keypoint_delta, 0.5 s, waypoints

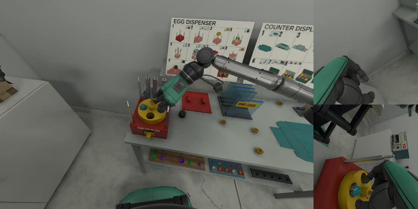R 32 349 309, -41 87 29, -54 3 -84, 25, tips 15 19 125, 15 74 125, 6 44 74, -10 40 66, -22 39 60. L -481 208 270, 0 100 0, -15 0 -99, 13, tips 15 -27 124, 15 -67 126, 6 -43 74, -10 -40 66, -21 -39 60. Base. Head -6 41. Camera 1296, 1 75 66, 100 -1 0

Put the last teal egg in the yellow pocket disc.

R579466500542496527502484559t500498500i500501500m500500500r500500500l501501499 L500500500500500495501500504t500500500i500500500m500500500r500500500l500500500 B500500500 E501500
